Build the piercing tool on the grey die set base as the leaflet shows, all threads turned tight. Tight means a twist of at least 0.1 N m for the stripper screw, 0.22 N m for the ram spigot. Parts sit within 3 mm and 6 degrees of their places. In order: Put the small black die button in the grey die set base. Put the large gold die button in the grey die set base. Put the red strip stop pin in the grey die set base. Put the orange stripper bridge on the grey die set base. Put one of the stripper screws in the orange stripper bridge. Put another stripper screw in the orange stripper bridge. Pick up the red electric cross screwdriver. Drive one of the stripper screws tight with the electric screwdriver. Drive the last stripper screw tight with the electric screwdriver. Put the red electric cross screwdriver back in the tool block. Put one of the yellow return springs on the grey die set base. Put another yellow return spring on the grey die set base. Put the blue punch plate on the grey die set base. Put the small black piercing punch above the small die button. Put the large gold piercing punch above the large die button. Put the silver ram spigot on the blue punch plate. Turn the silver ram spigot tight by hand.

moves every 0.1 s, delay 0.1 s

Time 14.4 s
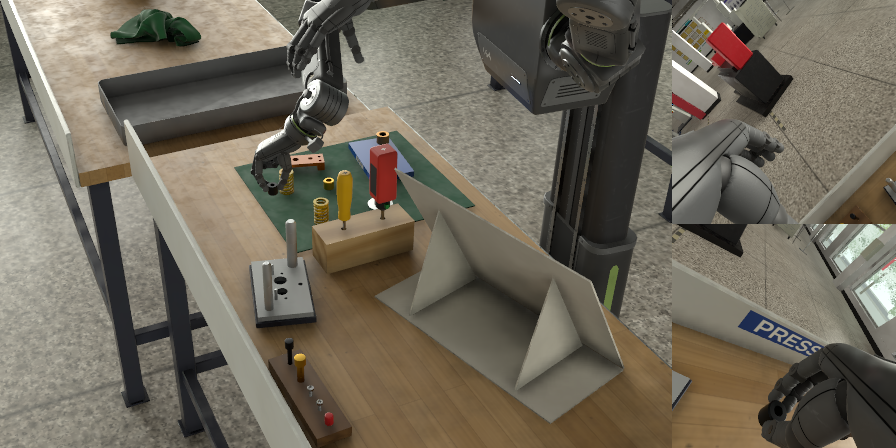C535 R473740630497600501400497508014t512525605i520552606m505552605r492535552l482533547e502670702 L500645563500600500595500531081t513510603i518411604m503410605r489410602l476412586e588605530

R506492427500495501500e497473421
R509494427500495501500e505485425
R512500429499495500500e511500431
R515508431499495500500e517512436
R514525446499496500500
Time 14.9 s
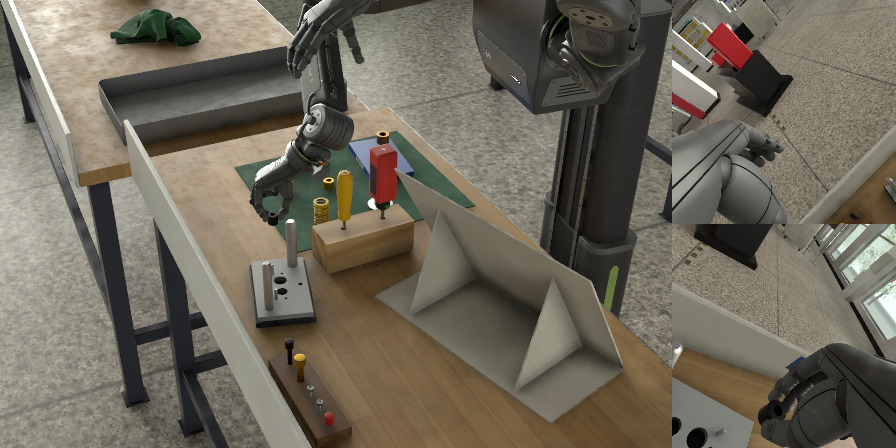C535 R475739601497600501400497502014t513526605i520552606m505552605r492535551l482533547e500661672 L501645563500600500595500531081t513510603i518411604m503410605r489410602l476412586e588604530

R511543464
R506553483e520548479
R503554494e520554491
R502546501e518549498
R502538504e517542501
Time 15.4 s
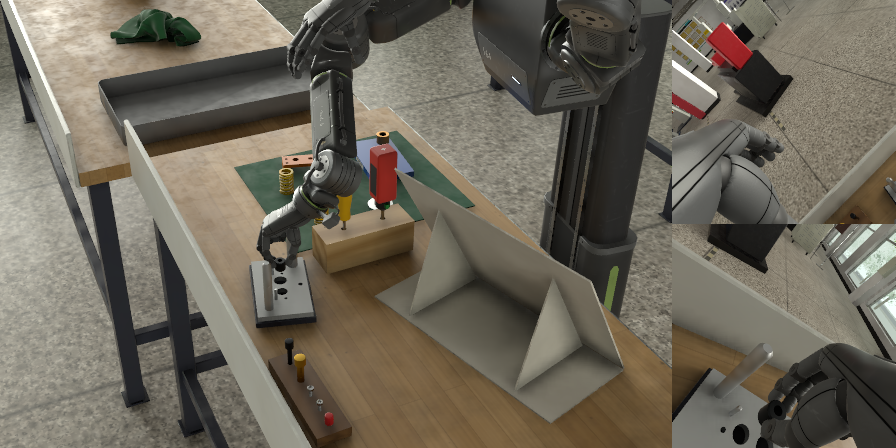C535 R478755588497600500400497499014t513526605i520552606m505552605r492535551l482533547e508675657 L501645563500600500595500531081t513510603i518411604m503410605r489410602l476412586e588605531

R501525504e513528501
R501514503
hold
hold
R501500502
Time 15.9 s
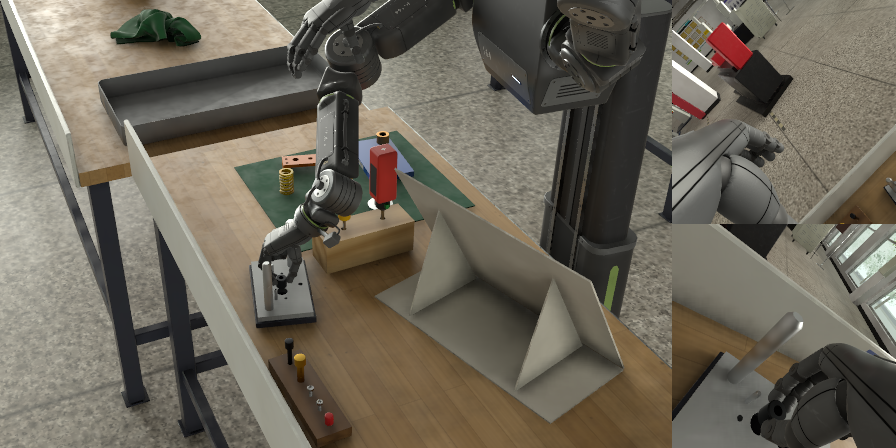C535 R478763588497600500400497499014t513526605i520552606m505552605r492535551l482533547e513686657 L501645563500600500595500531081t513510603i518411604m503410605r489410602l476412586e588604530

hold
hold
hold
R501499503
hold
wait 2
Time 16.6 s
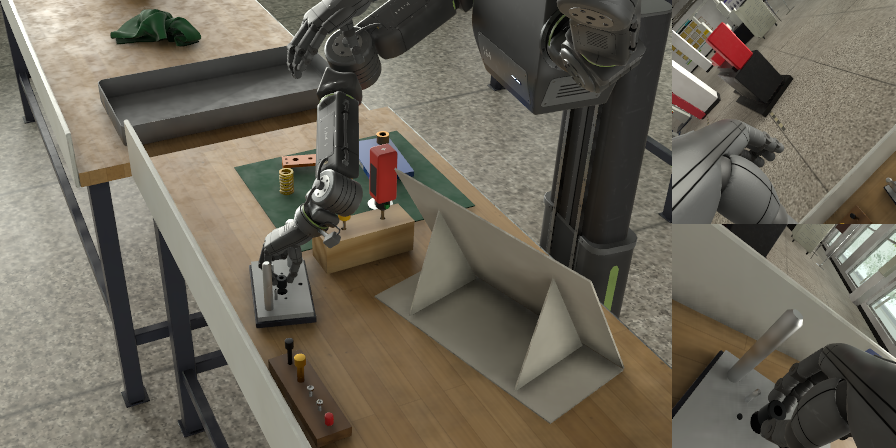C535 R478763589497600500400497499014t513526605i520552606m505552605r492535551l482533547e513686657 L501645563500600500595500531081t513510603i518411604m503410605r489410602l476412586e588604530

hold
R501503501
R501508501t500505499e506510499
R501509501e507512499
R501508501e507512500
R501506502e506510500
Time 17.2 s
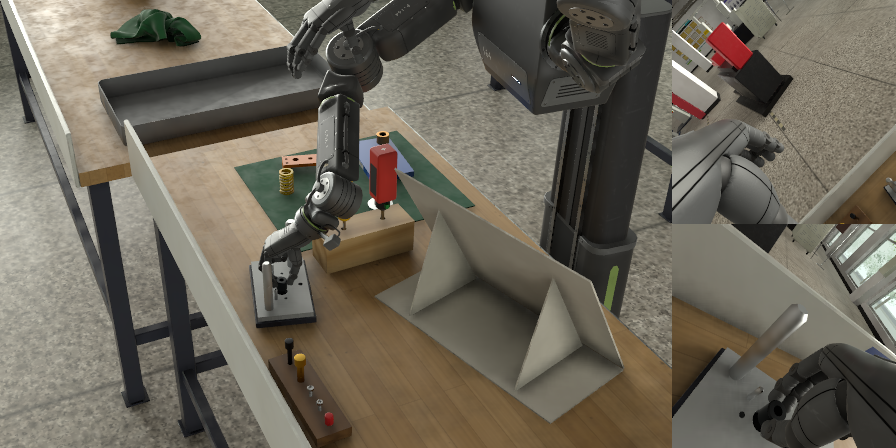C535 R478765589497600500400497499014t513525605i520552606m505552605r492535551l482533547e514688657 L501645563500600500595500531081t513510603i518411604m503410605r489410602l476412586e588605530

R501505502e506510501
R501505502e506510501
R500505502e505509500
Re504506500
hold
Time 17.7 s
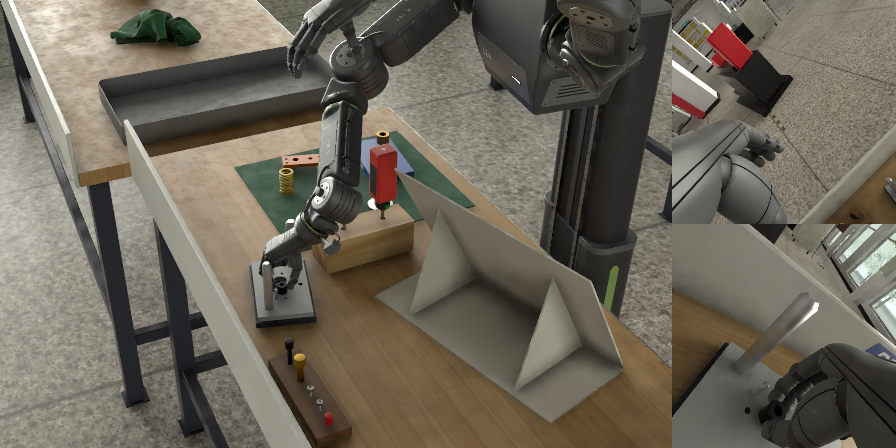C535 R478768589497600500400497499014t513525605i520552606m505552605r492535551l482533547e516692658 L501645563500600500595500531081t513510603i518411604m503410605r489410602l476412586e588605530

hold
hold
Rt501504499m500499500
Rt500501500i500499500
Rt500499500i500501500m500501500
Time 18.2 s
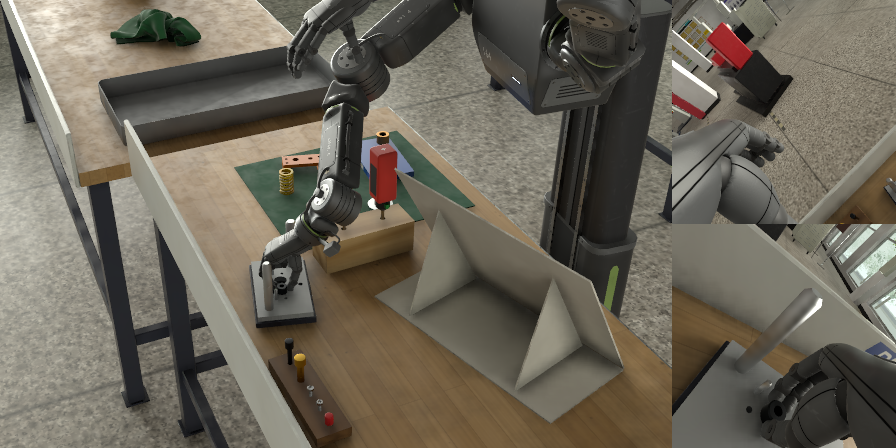C535 R478768589497600500400497499014t513525605i520552606m505552605r492535551l482533547e516692658 L501645563500600500595500531081t513510603i518411604m503410605r489410602l476412586e588605530

Rt500499500i500501500m500501500
Rt500498500i500502500m500502500
Rt500498500i500503500m500503500
Rt500495500i500507500m500505500r500500501
Rt500497499i500505499m500503499r500500502l500500501
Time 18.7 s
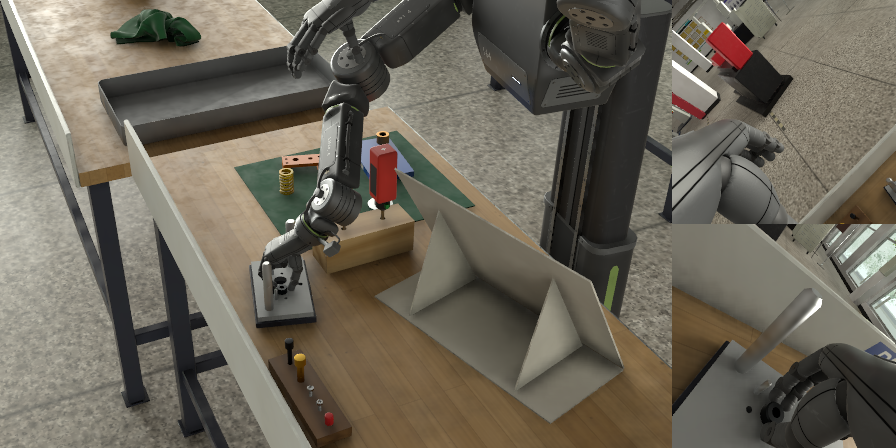C535 R478768589497600500400497499019t512523605i520554606m505555605r492535551l482533547e516692658 L501645563500600500595500531081t513510603i518411604m503410605r489410602l476412586e588605530

Ri500502499m500502500r500499502
Rr500499502l500500501
R501498501t500498500i500502500m500502500r500500502l500500501
R501489501t500495500i500505500m500505500l501500501
R501477501t500496500r500500501l501500501
R501461501
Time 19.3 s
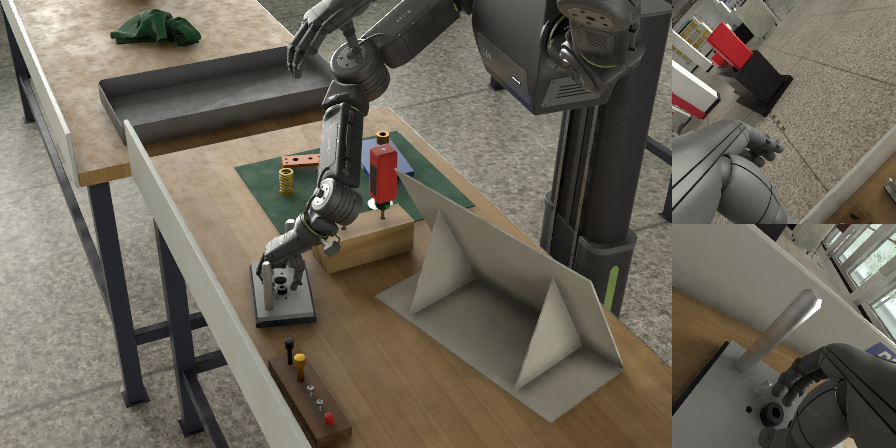C535 R478768589497600500400497499030t512518604i520561605m505560605r492534555l482533549e516692658 L501645563500600500595500531081t513510603i518411604m503410605r489410602l476412586e588605530

R501448502500499500500l500500501
R501437505e476465516
R502434511501497500500e472450518
R507444529502492500500e469440530
R511461548503487500500e471439544
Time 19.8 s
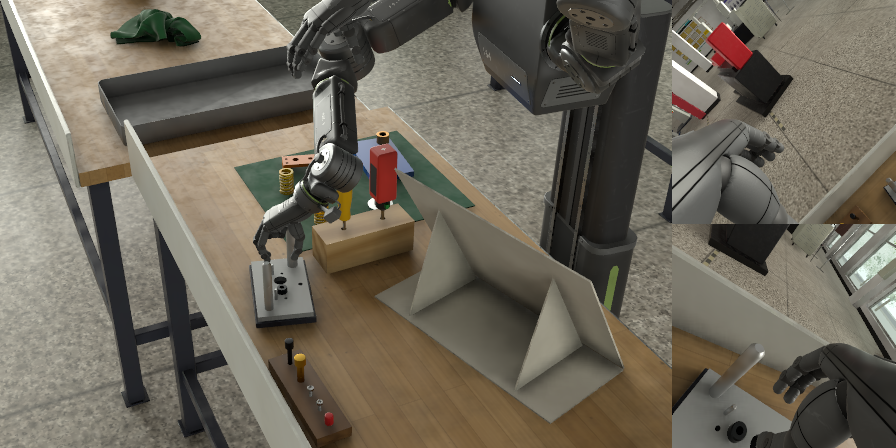C535 R478751589497600499400497498035t512516604i520563605m505563605r492534555l482533550e508682664 L501645563500600500595500531081t513510603i518411604m503410605r489410602l476412586e588605530

R515477565504484500500e477450558
R516488574504482499500e484461569
R518495577505481499500
R518499577505480500500
R518502576505480500500
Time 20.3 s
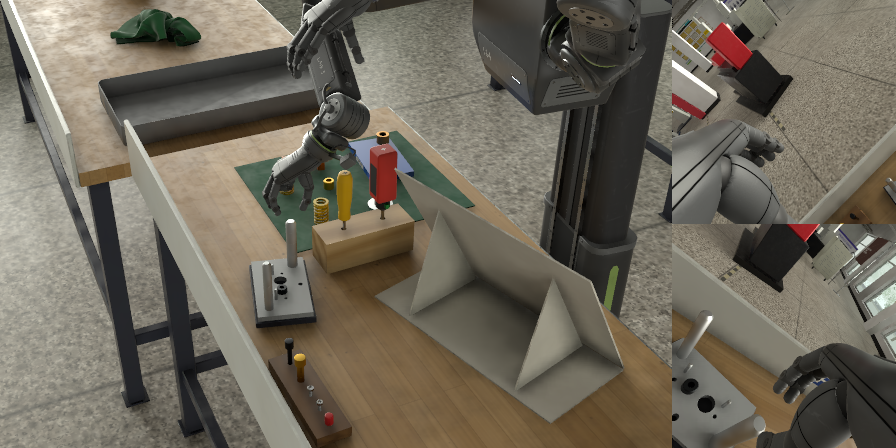C535 R483738612495600503403496477035t512516604i520563605m505563605r492534555l482533550e499663685 L501645563500600500595500531081t513510603i518411604m503410605r489410602l476412586e588605530

R518504576504480500500e514488576
R518509575504480500500
R519514574504481501500e530503579
R518521572504481501500e539514578
R518525570503482502500e548519577
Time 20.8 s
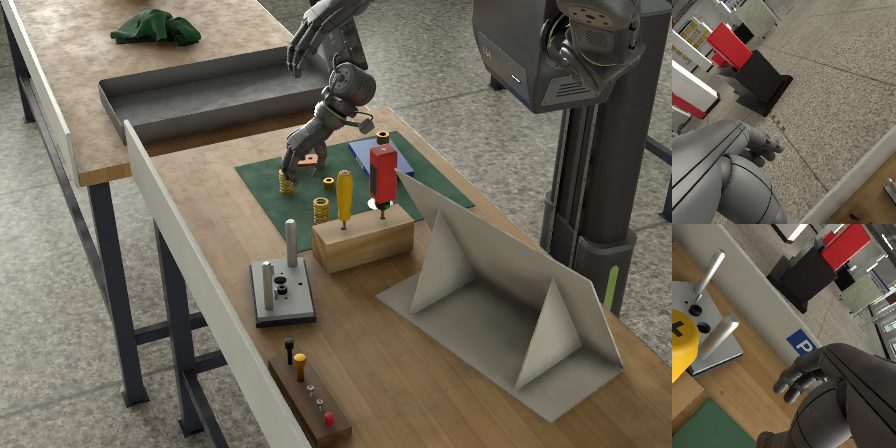C535 R489740641492599507413496451035t512516604i520563605m505563605r492534555l482533550e504660716 L500645563500600500595500531081t513510603i518411604m503410605r489410602l476412586e588604530

R517528569503482502500e552515569
R517529569503482502500e555510561
R517529568503482502500e554505551
R516529566503482502500e551500543
R514529558503484502500
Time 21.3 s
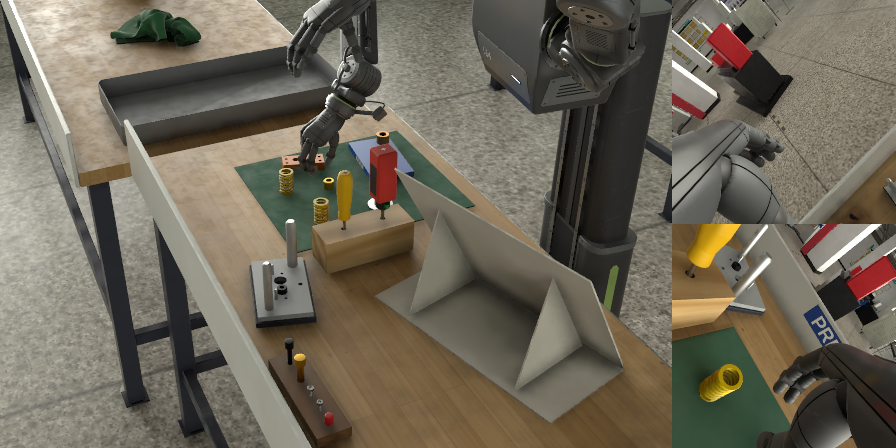C535 R495751669488599508427497431035t512516604i520563605m505563605r492534555l482533550e524665743 L500645564500600500595500531081t513510603i518411604m503410605r489410602l476412586e588605530

R512530548502487502500
R509529533
R506526519501495501500
R503518508
hold
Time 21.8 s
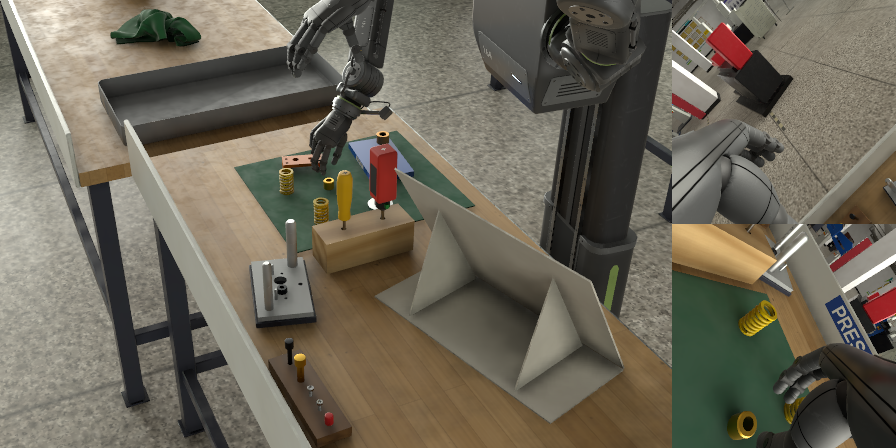C535 R499762687484598508440497420035t512516604i520563605m505563605r492534555l482533550e535666752 L500645564500600500595500531081t513510603i518411604m503410605r489410602l476412586e588604530

hold
hold
hold
hold
hold
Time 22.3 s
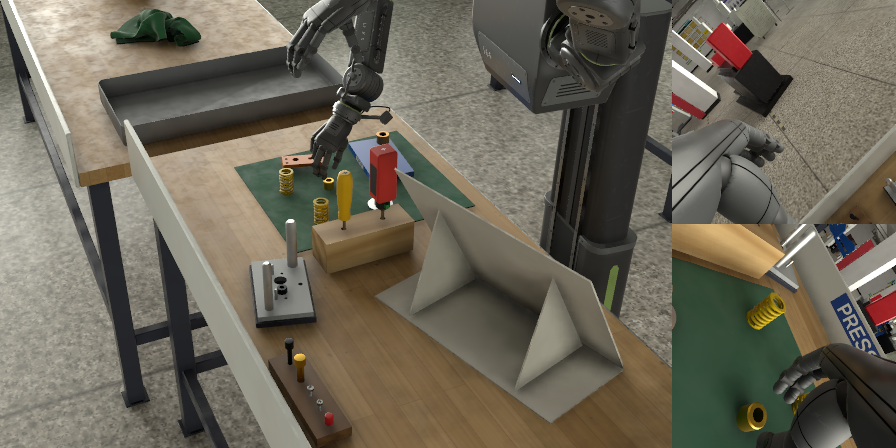C535 R499765687484598508441497420035t512516604i520563605m505563605r492534555l482533550e535667751 L500645564500600500595500531081t513510603i518411604m503410605r489410602l476412586e588604530

R501499499
R501499498
hold
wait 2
R501505500
R501510500
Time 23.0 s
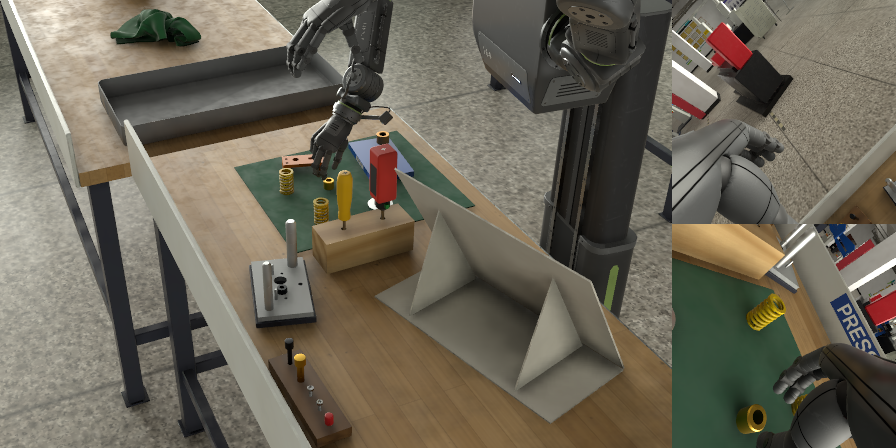C535 R499765687484598508441497420035t512516604i520563605m505563605r492534555l482533550e535667751 L500645564500600500595500531081t513510603i518411604m503410605r489410602l476412586e588604530

R501514500
R501514500
R501513499
R501511500
hold
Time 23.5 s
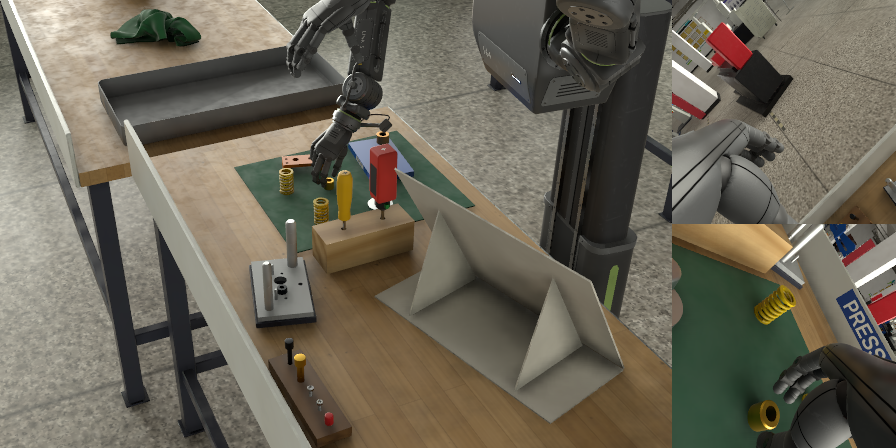C535 R499770687484598508441497420035t512516604i520563605m505563605r492534555l482533550e533670749 L500645564500600500595500531081t513510603i518411604m503410605r489410602l476412586e588604530

hold
hold
Rt500503500i500497500m500497500
Rt500505500i500495500m500495500
Ri500495500m500495500
Rt500504500i500495500m500495500
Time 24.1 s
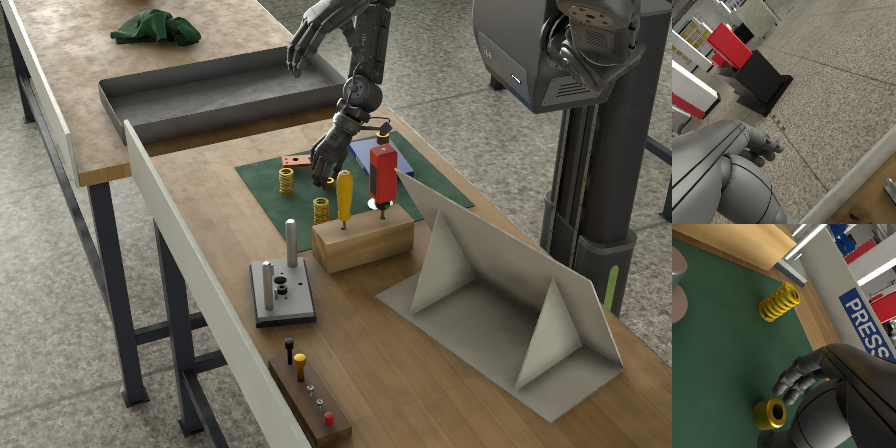C535 R499771687484598508441497420030t512518604i520561605m505561605r492534555l482533550e533671749 L500645564500600500595500531081t513510603i518411604m503410605r489410602l476412586e588604530

Rt500504500i500495500m500495500
Ri500495500m500495500
Rt500504500i499494500m500495500
Rt500499500i499499500m500495500
Rt500502499i499498499m500499499
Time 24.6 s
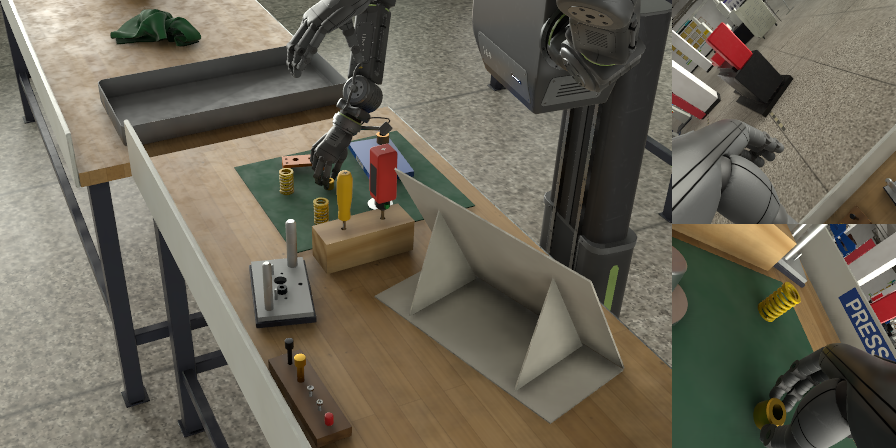C535 R499771687484598508441497420019t512522605i520554606m505553606r492534555l482533550e533671749 L500645564500600500595500531081t513510603i518411604m503410605r489410602l476412586e588604530

Rt501505499i500497499m500499499r500500499l500500499
R501498500t501506499r500500498l500500498
R501491499
R501482498r500500498l500500498
R500470494500502500500
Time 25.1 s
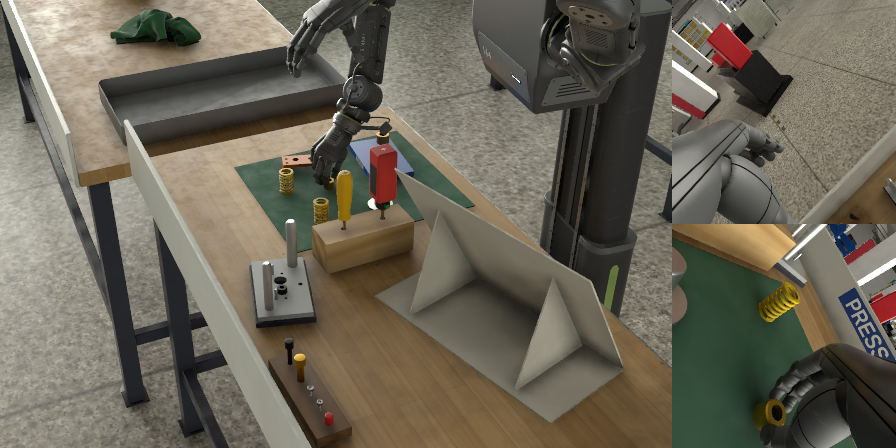C535 R499771687484598508441497420019t512522604i521554606m505553605r492534554l482533548e533671749 L500645564500600500595500531081t513510603i518411604m503410605r489410602l476412586e588604530

R498461487500503500500
R494458472500507500500e491487497
R490460456500511500500e477495485
R487463445500514500500e464500473
R486465439500515500500
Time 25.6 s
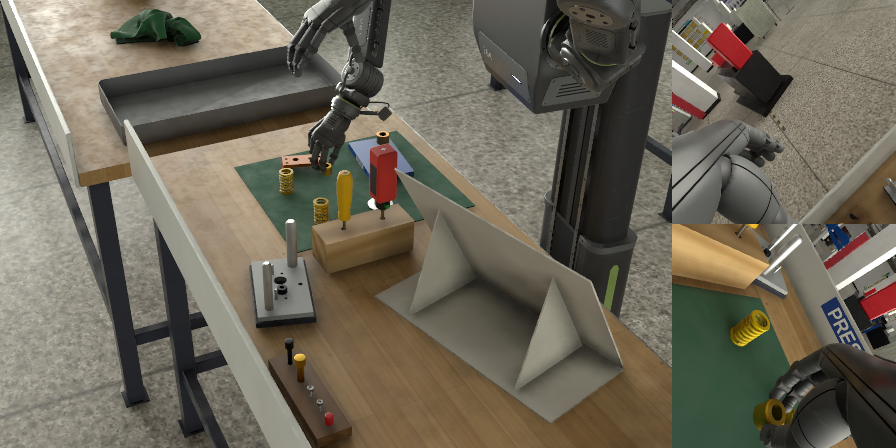C535 R497757680484598509436497424019t513522604i521554606m505553605r492534552l482533547e532666750 L501645564500600500595500531081t513510603i518411604m503410605r489410602l476412586e588605530

R486466437500515500500
R486467437500515500500
R486467436500516500500
R486468436500516500500e458502439
R486472434500516501500e461503433
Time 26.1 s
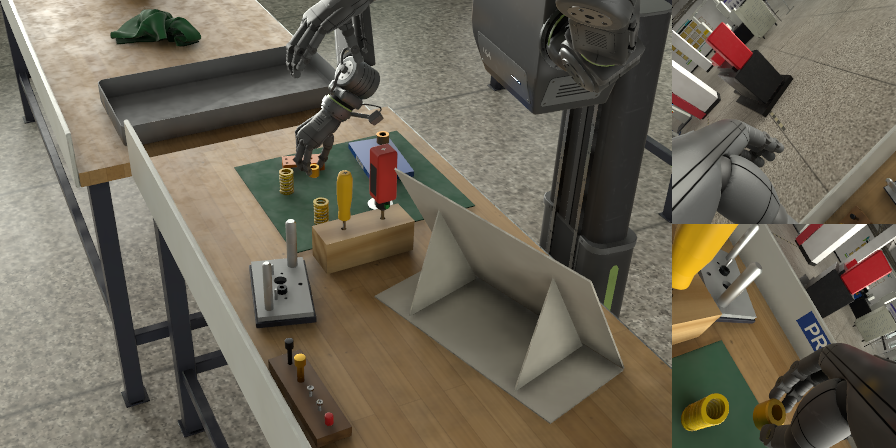C535 R491744656487598512421497439019t513522604i521554606m505553605r492534552l482533547e516668733 L500645563500600500595500531081t513510603i518411604m503410605r489410602l476412586e588605530

R485477432500516501500e465502426
R485484431500517500500e468493418
R484487430500517500500e473483411
R484489430500517500500e480473406
R484490430500517501500e490471404
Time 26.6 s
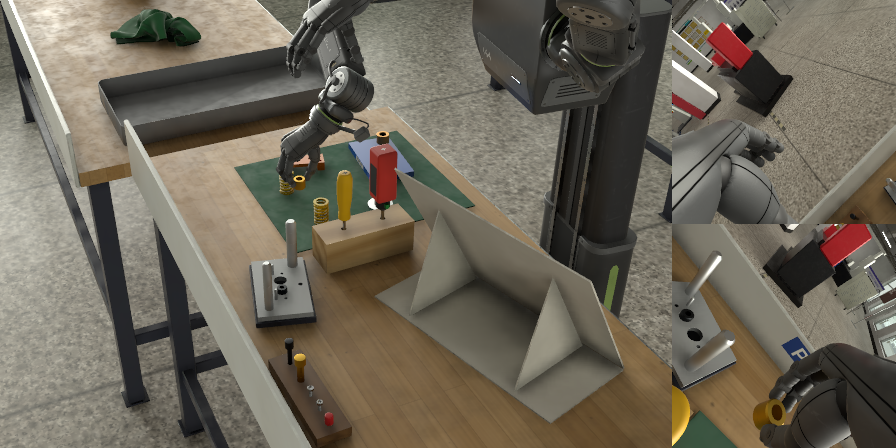C535 R485736629491598515409498458019t513522604i521554606m505553605r492534552l482533547e501667704 L500645563500600500595500531081t513510603i518411604m503410605r489410602l476412586e588605531

R484491430500518501500e500471404
R484495433499517501500e509477409
R487513446499514501500e514497426
R491534462499509501500e516520444
R496552479499505501500e516540465
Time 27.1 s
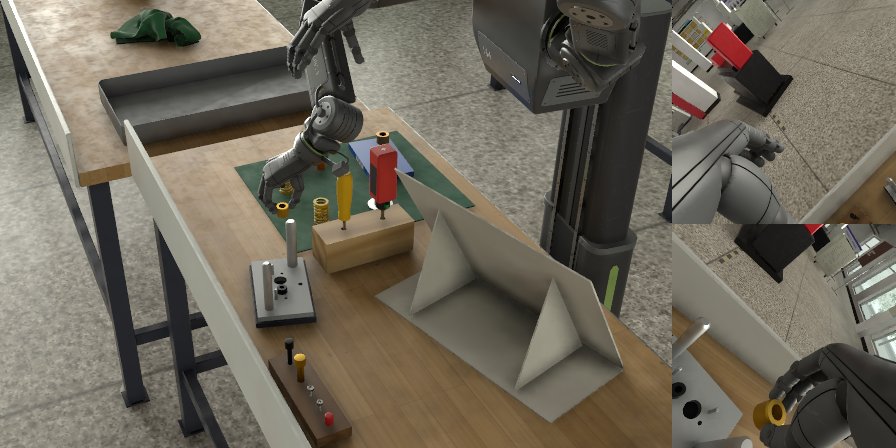C535 R478735603494598518402498481019t513522604i521554606m505553605r492534552l482533547e501657668 L501645563500600500595500531081t513510603i518411604m503410605r489410602l476412586e588604530

R499562492
R500561500
R501555502
R502544503e514539496
R502534503e513536500
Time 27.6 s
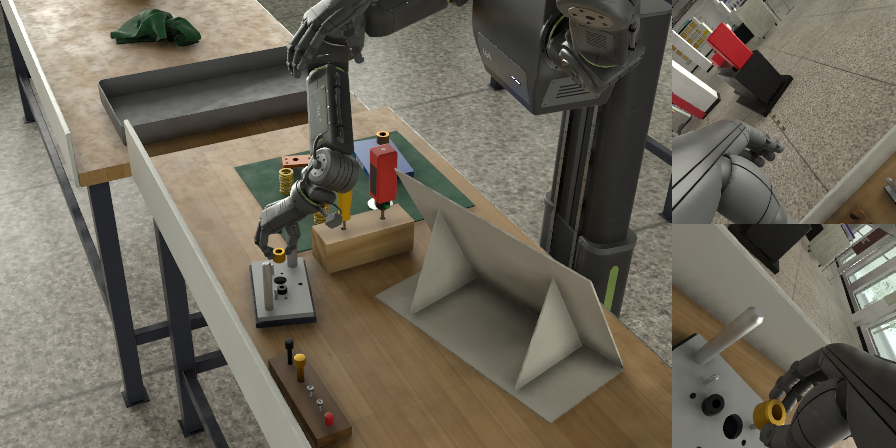C535 R477756597495598517401497486019t513522604i521554606m505553605r492534552l482533547e507673657 L500645563500600500595500531081t513510603i518411604m503410605r489410602l476412586e588605531

R502521503e509526503
R501511503
hold
hold
hold
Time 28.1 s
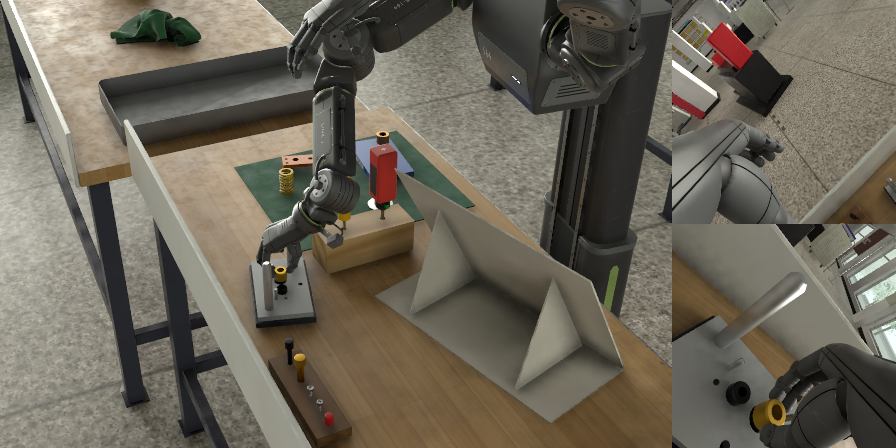C535 R477765597495598517401497485019t513522604i521554606m505553605r492534552l482533547e510682658 L501645563500600500595500531081t513510603i518411604m503410605r489410602l476412586e588604530

hold
hold
hold
R501499503
hold
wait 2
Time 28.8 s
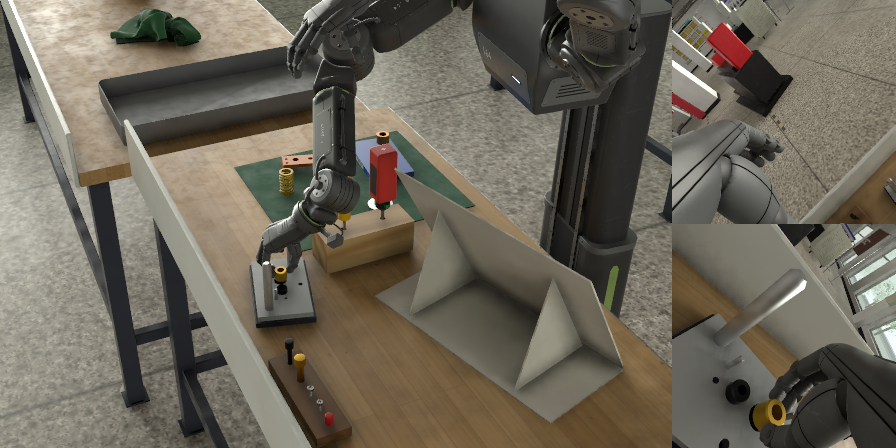C535 R477765597494598517401497485019t513522604i521554606m505553605r492534552l482533547e510682658 L501645563500600500595500531081t513510603i518411604m503410605r489410602l476412586e588604530

hold
R500501502
R500502502
R500503501
R500503501
R500504501
R500504502
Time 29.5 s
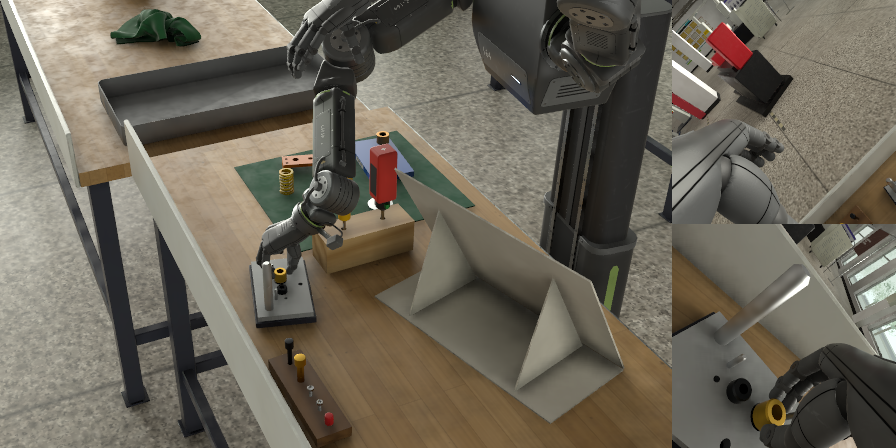C535 R477766597495598517401497485019t513522604i521554606m505553605r492534552l482533547e511683658 L501645563500600500595500531081t513510603i518411604m503410605r489410602l476412586e588604530

R501505502
R501504502
R501503501
hold
hold
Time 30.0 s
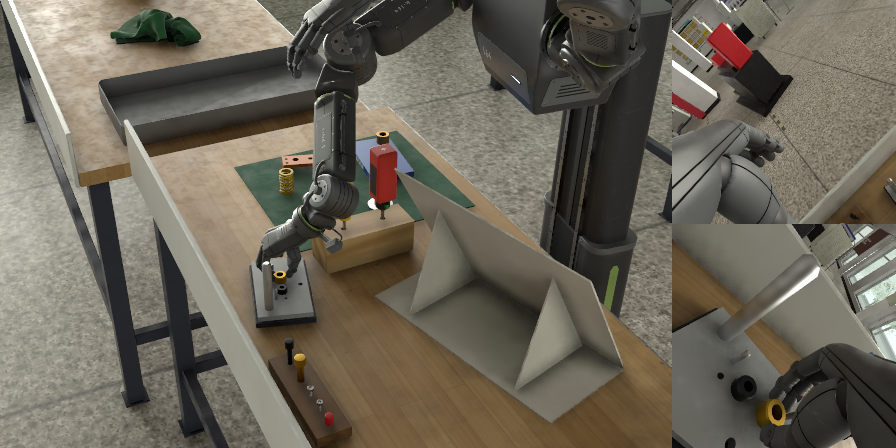C535 R477768598494598517401497485019t513522604i521554606m505553605r492534552l482533547e511684658 L501645563500600500595500531081t513510603i518411604m503410605r489410602l476412586e588604530

hold
Rt500503500m500499500r500501499
Rt500501500i500499500r500500499
Rt500499500i500501500m500501500r500499500
Ri500502500m500502500r500500501
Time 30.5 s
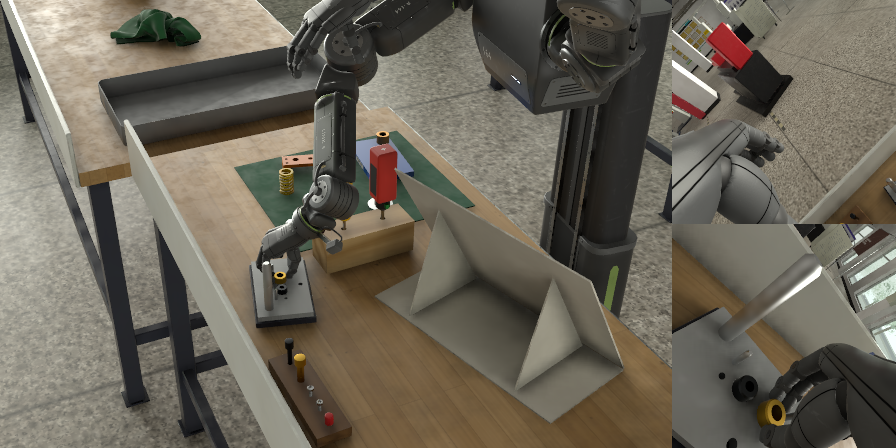C535 R477768598494598517401497485019t512522605i521554606m505553606r492534552l482533547e512684657 L501645563500600500595500531081t513510603i518411604m503410605r489410602l476412586e588604530

Rt500498500i500503500m500503500
Rt500498500i500503500m500503500
Rt500497500i500505500m500505500
Rt500499500r500500501l500500501
Ri499502500r500500502
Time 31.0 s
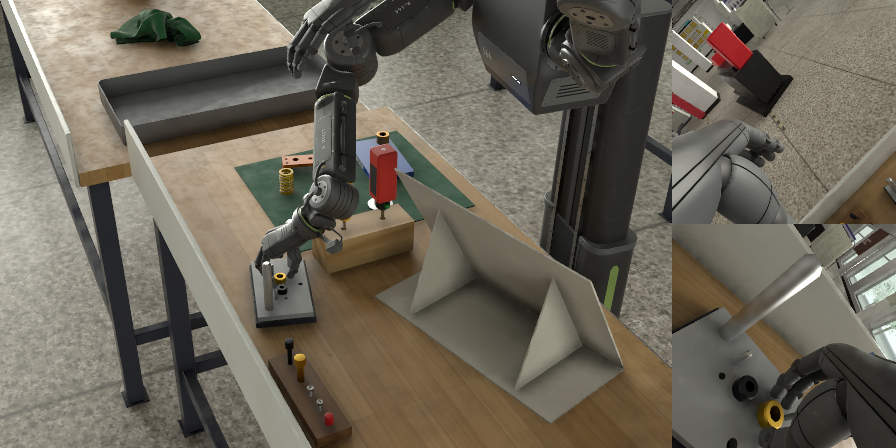C535 R477768597494598517401497485026t512519605i521558606m505557606r492534553l482533547e512684657 L501645563500600500595500531081t513510603i518411604m503410605r489410602l476412586e588604530

Rl500500501
R501498502r500500502l501500502
R501489502
R501478502
R500462501
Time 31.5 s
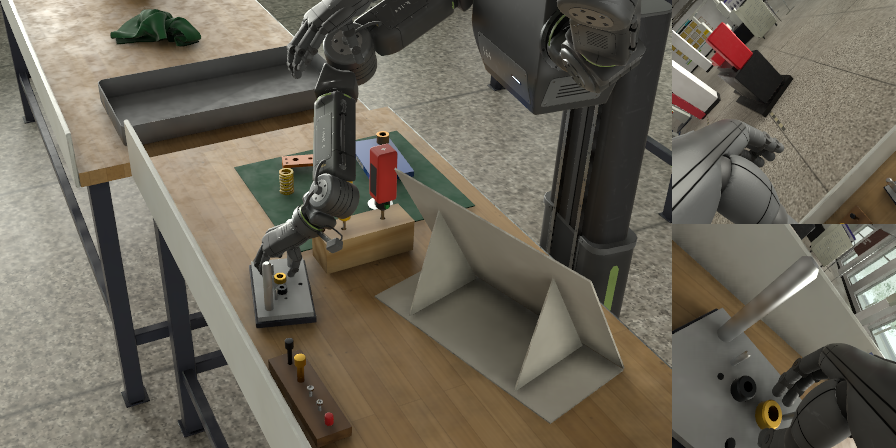C535 R477767598494598517401497485029t512519605i520560606m505559606r492534555l482533550e511684658 L501645563500600500595500531081t513510603i518411604m503410605r489410602l476412586e588604530

R497450503
R486445508500501501500
R472446516499501502500
R457454524498502503500
R448462530498502504500
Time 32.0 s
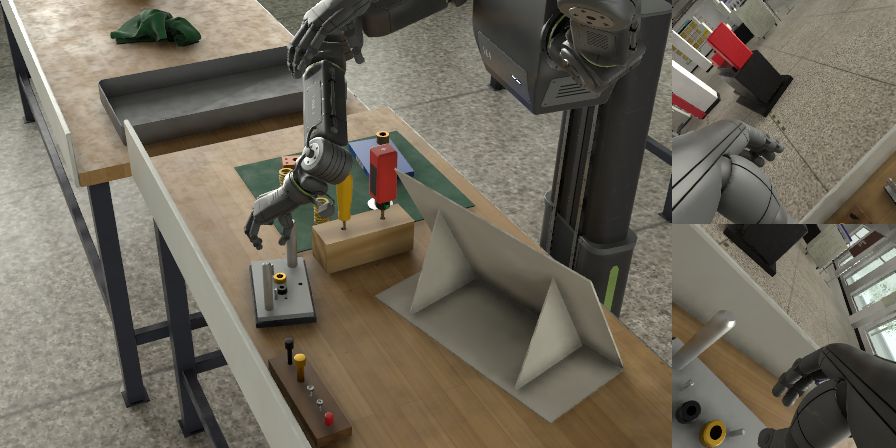C535 R472748600493598517401496486029t512519605i520560606m505559606r492534556l483533550e505674664 L501645563500600500595500531081t513510603i518411604m503410605r489410602l476412586e588604530

R443468535498503504500e489480528
R443469538497503505500e490481528
R445469541497503505500e492482531
R447469544497503506500e494483533
R450469548497504506500e495484533
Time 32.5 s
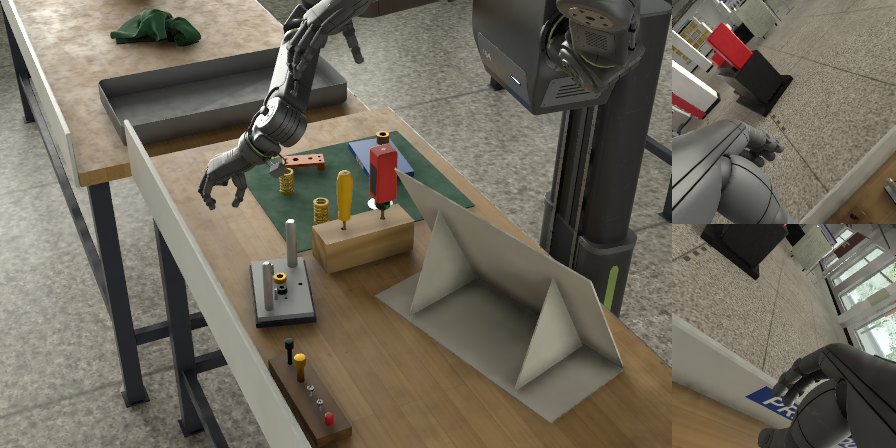C535 R449736613488598513401490489029t512519605i520560606m505559606r492534556l483533550e500665676 L500645563500600500595500531081t513510603i518411604m503410605r489410602l476412586e588605530

R454469551497504507500e496485534
R459469555497504507500e498485539
R464469558497504507500e500486542
R470469562497504507500e503484546
R477469564497504507500
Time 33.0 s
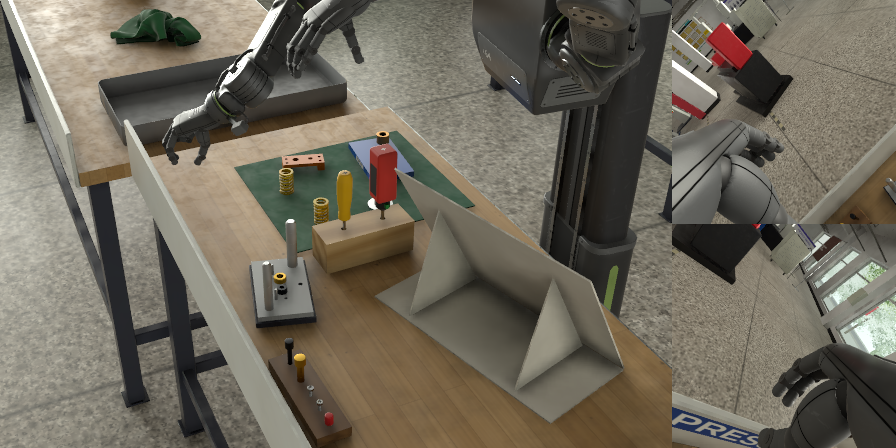C535 R431724634480597510402481495029t512519605i520560606m505559606r492534556l483533550e499659691 L500645563500600500595500531081t513510603i518411604m503410605r489410602l476412586e588605530

R485470567497504507500
R493471569497504508500
R501473571497505508500
R508475571497505507500e524490560 Le498500502
R516477570498504507500e529491559
